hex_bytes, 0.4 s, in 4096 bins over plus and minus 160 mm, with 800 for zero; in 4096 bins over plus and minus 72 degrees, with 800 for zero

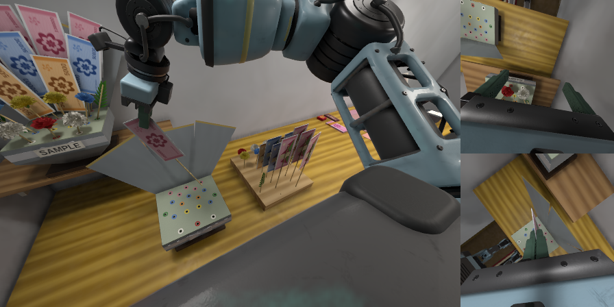R -203 185 324, -41 91 9, -1 -11 99, 0. L -535 79 200, -1 100 0, -90 -1 -43, 110. Base. Head -26 41. Camera 650, 0 66 75, 100 0 0

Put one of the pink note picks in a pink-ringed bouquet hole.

BFF7699AC91C7DC67EFF5800800800800800800000800800800800800
